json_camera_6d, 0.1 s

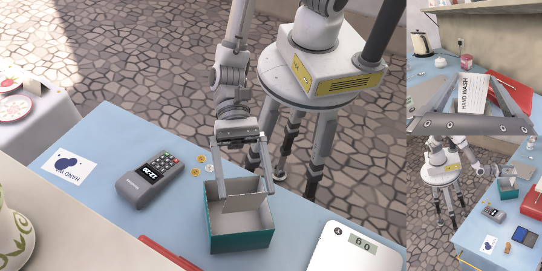R 77 98 611, 11 89 -44, -99 9 -8, 76. Camera 1593, 0 -65 -76
{"arm": {"position": [0.077, 0.098, 0.611], "rotation": [0.031, -0.442, -0.896, -0.993, 0.089, -0.078], "gripper": 0.076}}

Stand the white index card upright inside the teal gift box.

{"arm": {"position": [0.078, 0.129, 0.632], "rotation": [0.031, -0.442, -0.896, -0.993, 0.089, -0.078], "gripper": 0.074}}
